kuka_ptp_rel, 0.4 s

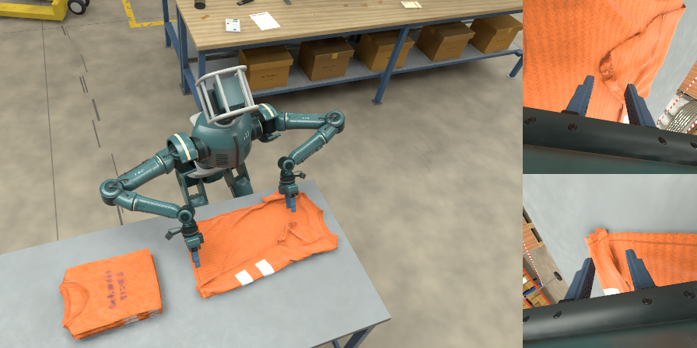R joints 82 84 -91 133 -131 68 -21, 434 -349 883, 59 -12 -80, -78 17 -60, 45. L joints 112 49 -122 140 -129 65 0, 404 147 884, 56 -12 -82, 80 -16 57, 45. Torso joints 313. Base. Camera 1178 -677 2407, -50 41 -76, 54 84 9

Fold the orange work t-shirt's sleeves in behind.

R: PTP_REL {A1 6.06, A2 -1.28, A3 6.29, A4 -1.10, A5 18.89, A6 12.21, A7 -6.41}
L: PTP_REL {A1 7.62, A2 3.20, A3 3.38, A4 -3.86, A5 22.08, A6 1.34, A7 -14.77}
